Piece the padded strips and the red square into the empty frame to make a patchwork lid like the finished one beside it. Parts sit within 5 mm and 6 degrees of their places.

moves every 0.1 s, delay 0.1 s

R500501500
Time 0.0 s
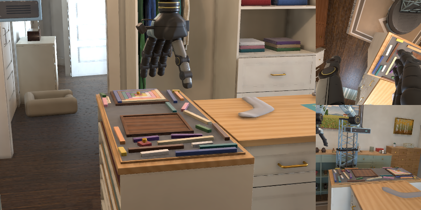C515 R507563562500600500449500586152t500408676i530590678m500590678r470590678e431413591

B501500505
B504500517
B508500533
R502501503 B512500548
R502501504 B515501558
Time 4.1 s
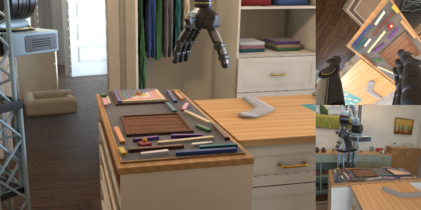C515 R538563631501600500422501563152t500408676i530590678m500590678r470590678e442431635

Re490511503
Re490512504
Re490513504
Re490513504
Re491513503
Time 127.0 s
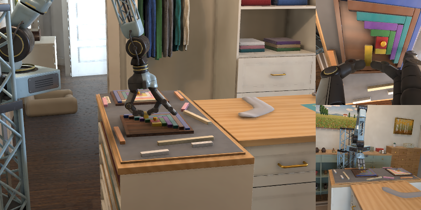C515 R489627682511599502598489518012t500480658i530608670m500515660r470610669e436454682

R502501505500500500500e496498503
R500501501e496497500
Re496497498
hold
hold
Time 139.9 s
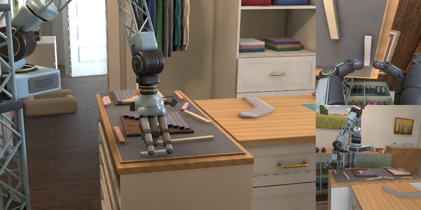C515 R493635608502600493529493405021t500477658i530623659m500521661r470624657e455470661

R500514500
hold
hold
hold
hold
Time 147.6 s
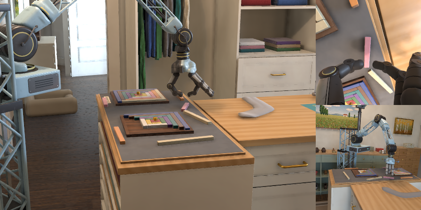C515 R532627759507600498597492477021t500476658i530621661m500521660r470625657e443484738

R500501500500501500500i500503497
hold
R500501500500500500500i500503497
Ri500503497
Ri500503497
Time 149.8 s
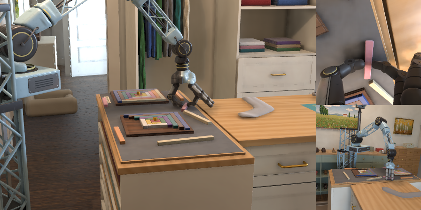C515 R532640759508600498597492477014t500480658i530623659m500517660r470625657e447491740

Rt500500498i500501499m500497498r500498502
R500501500t500501498i500497502m500496497r500494505
R500498500t500502498i500495504m500495497r500493506
R500493500i500495504m500496499r500493506
R500486500i500498502r500492506
R500482499500499500500
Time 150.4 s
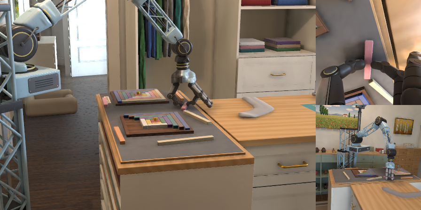C515 R532638759508600498597492477013t500480658i530615665m500516659r470619662e447490740

R496481491500494500500i500500499r500497502
R492483482500488500500t500503499r500496502
R488486469500481500500i500498501m500496498r500496503
R485490460500474500500i500494504r500495503
R482494452500469500500i500492505r500495503
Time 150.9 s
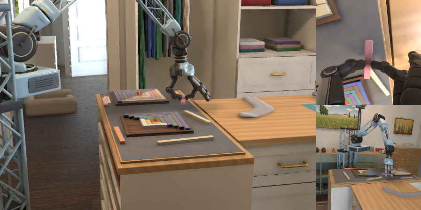C515 R529628750509600500600491498012t500480658i530613666m500516660r470610668e444477728

R480497449500467500500r500498501
R480499450500467501500r500498501
R481500453500468501500
R483501454500470501500
R483501456500471500500
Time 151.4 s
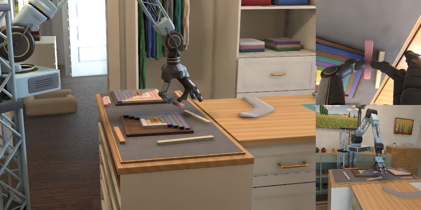C515 R519627725508600504583491554012t500480658i530606671m500516660r470606671e447466701

R484501457501472500500
R483501458501472501500
R484501457500472501500
R484500458500472500500
R484501458501473500500
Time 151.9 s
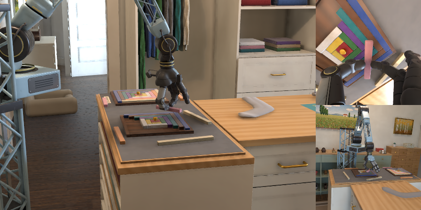C515 R511627705505600508550491586012t500480658i530605671m500516660r470606671e447463681

R484501457501473501500e492494457
R484501457500472501500e491495459
R484501461500473500500e490496461
R486501463500476500500e489497463
R489501471500482500500e490498472
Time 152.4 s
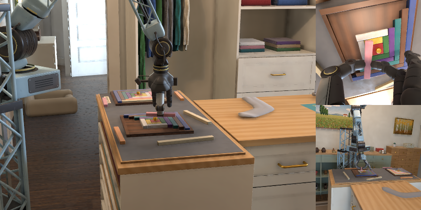C515 R502627681501599510498490599012t500480658i530605671m500516660r470606671e444461655

R493501482500488501500e492498483
R497501492500494501500e495497493
Re497497498
R500501500500500500500
R500501500
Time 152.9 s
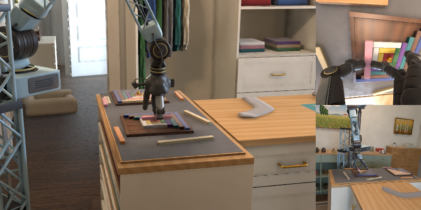C515 R499627674498599510482490598012t500480658i530605671m500516660r470606671e442461650

hold
hold
hold
R500507502
R500514503
R500518503
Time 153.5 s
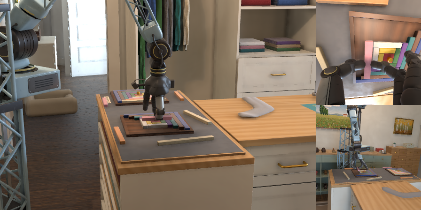C515 R499629674498599510482490598012t500480658i530605671m500516660r470606671e444463650

R499518501
R499516501
R500513502
R503508504
R504504506
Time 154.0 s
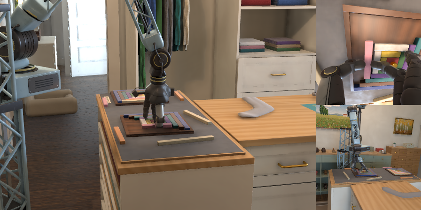C515 R500636676498599510482490598012t500480658i530605671m500516660r470606671e449467651

R503503505
R501504502
hold
hold
hold
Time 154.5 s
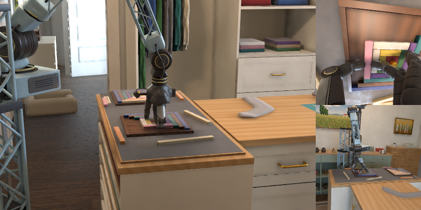C515 R500637677498599510482489598012t500480658i530606671m500516660r470606671e450468651

Rt500501500m500498499
R500500500t500501500m500499500
R500493500t500499500m500501500
R499486501500501500500
R494482508500504500500t500498500m500502500
R489483517500508500500t500496500i500508495m500505500r500508495
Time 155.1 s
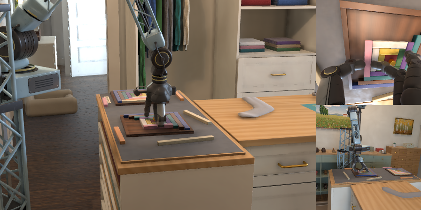C515 R500633677499599511483489598013t500480658i530605671m500516660r470606671e447464652

R482486530500512500500t500497500i500513491r500513491
R476490539501516500500t500498500i500514490r500515489
R472494545501519500500i500512491r500511491
R470498548501521500500i500508494r500507494
R470500549501521500500i500505496r500504496
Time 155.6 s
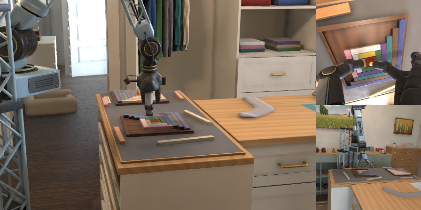C515 R489627695502599512510488599021t500477658i530621660m500521660r470621660e439456669

R470501548501520500500r500503498e485489536
R471501546501520500500i500501499e485491531
R472501544501519500500e485492530
R473501543501518500500e484493531
R475501540501517500500e483493531
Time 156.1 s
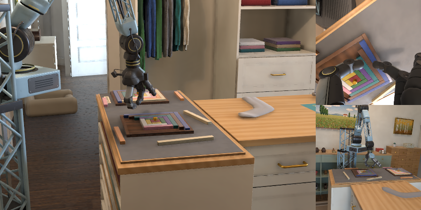C515 R474627720507599512545487588021t500476658i530624657m500521660r470625657e433453688

R477501536501515500500e482494530
R479501534501514500500e481495530
R479501533501514500500e480495530
R480501533500514500500e479496529
R480501532500514500500e478496529
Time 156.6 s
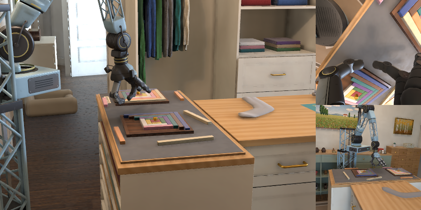C515 R462627738510599511568485572021t500476658i530624657m500521660r470625657e424452706

R480501532500514499500e476497528
R480501532500514499500
R480501532501514499500
R480501533501514500500e475498525
R480501533500514500500e476499523
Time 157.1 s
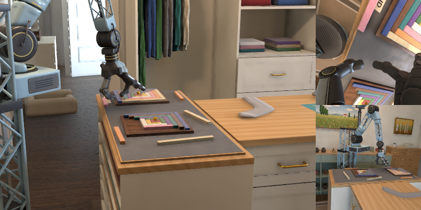C515 R453627754513599508582484555021t500476658i530624657m500521660r470625657e415452720

R478501536500515499500e475500523
R475501539500516499500e473501523
R475501540500517499500e473502523
R477502538500516499500e474503521
R481502532501514499500
